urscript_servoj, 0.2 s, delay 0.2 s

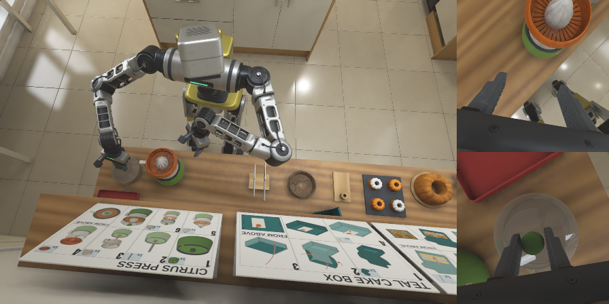R joints 28 57 -34 108 -129 83 40, 460 -328 88, 32 -2 -95, -10 -99 -1, 32. L joints 85 30 -74 133 -102 89 53, 326 15 253, 25 -29 -92, -75 -66 1, 72. Torso joints 446. Base. Camera 627 251 1222, -31 -8 -95, -24 97 0
servoj([0.4903, 0.9981, -0.5867, 1.8891, -2.2520, 1.4466, 0.6897]) # right
rq_move(181) # right
servoj([1.4796, 0.5189, -1.2962, 2.3126, -1.7841, 1.5533, 0.9171]) # left
rq_move(88) # left
set_torso([0.446])
set_base([0.000, 0.000, 0.0000])

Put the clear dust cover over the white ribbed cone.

servoj([0.5013, 1.0032, -0.5809, 1.8986, -2.2404, 1.4632, 0.6913]) # right
rq_move(255) # right
set_base([0.000, 0.000, 0.0002])
